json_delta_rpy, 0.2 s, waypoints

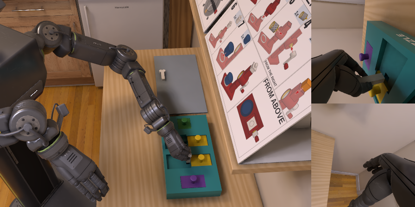R 544 -165 414, 0 0 -100, 100 0 0, 81, tips 13 -10 103, 18 89 104, 3 90 105, -11 90 102, -24 88 86. L 647 202 84, 62 36 -70, -54 84 -5, 3, tips 13 -27 104, 13 -49 106, 5 -38 53, -9 -36 47, -18 -35 43. Base. Camera 857 -400 1093, -32 57 -76, 87 49 0

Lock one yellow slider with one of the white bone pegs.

{"right": {"position": {"x": 0.1, "y": 0.1, "z": 0.0}}, "left": {"position": {"x": 1.2, "y": 0.2, "z": -7.3}, "rotation": {"roll": 0.4, "pitch": -0.3, "yaw": 0.0}, "grip": 0.00, "thumb": {"thumb_x": 1.7, "thumb_y": -13.1, "thumb_z": -4.3}, "index": {"index_x": 2.1, "index_y": 12.3, "index_z": -4.2}, "middle": {"middle_x": 0.0, "middle_y": 0.0, "middle_z": -0.1}, "ring": {"ring_x": -0.2, "ring_y": -0.2, "ring_z": -0.3}, "little": {"little_x": 0.6, "little_y": 0.8, "little_z": 0.6}}, "base": {"forward": -0.1, "left": 0.1, "turn_left": 0.0}}
